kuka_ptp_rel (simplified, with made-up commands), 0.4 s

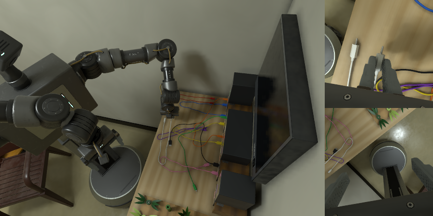R joints 147 -12 -131 96 -28 50 -155, 454 40 468, 0 0 -100, 1 -100 0, 110. L joints 77 64 -118 109 -65 -21 78, 332 483 63, -11 17 -98, 84 54 0, 13. Torso joints 856. Base. Camera 835 32 1084, -47 37 -80, 74 66 -13

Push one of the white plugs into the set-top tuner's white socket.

R: PTP_REL {A1 0.13, A2 0.15, A3 0.11, A4 0.31, A5 0.00, A6 -0.15, A7 0.10}
L: PTP_REL {A1 1.37, A2 1.03, A3 -0.60, A4 -5.18, A5 3.26, A6 -0.02, A7 -22.40}
L: GRIP(0.0)
